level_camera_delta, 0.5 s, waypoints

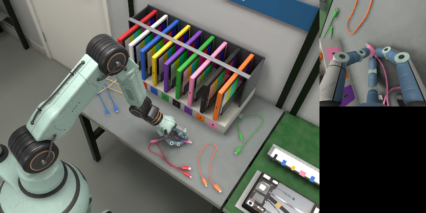R 92 1186 748, 70 68 -19, -66 73 19, 13, tips 0 -15 147, 12 7 147, -12 7 147. Base. Camera 1205, -1 79 62, 100 1 0

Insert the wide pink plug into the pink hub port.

R500502500500500500501t500500500i501501500m500500500
